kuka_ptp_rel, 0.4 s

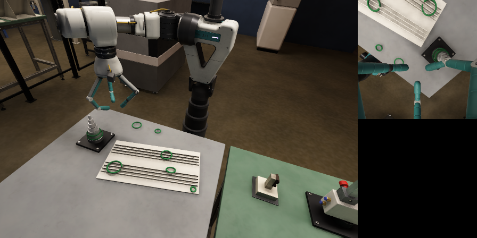R joints 93 55 -76 108 -88 102 -53, 474 -204 118, 1 0 -100, 28 -96 1, 42, tips 0 -28 171, 23 13 171, -23 13 171. Torso joints 298. Camera 888 195 530, -73 -26 -63, -39 92 8

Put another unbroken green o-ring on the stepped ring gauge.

PTP_REL {A1 -5.02, A2 -1.11, A3 -4.27, A4 9.62, A5 -4.96, A6 -5.90, A7 11.46}
GRIP(49.7)
